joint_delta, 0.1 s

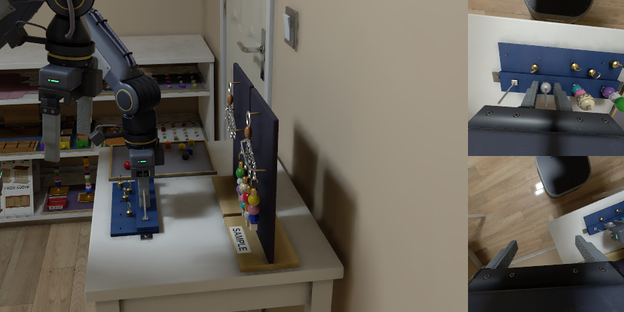R joints 1 7 -4 99 -19 80 18, 377 -312 268, -11 2 -99, 30 95 -2, 110. L joints -31 62 -3 81 -20 49 45, 486 -54 33, 0 0 -100, 0 100 0, 29. Torso joints 516. Base. Camera 486 -1196 594, 15 91 -38, 99 -16 0

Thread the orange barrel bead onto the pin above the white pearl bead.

L499497501499501504500500 B500500500
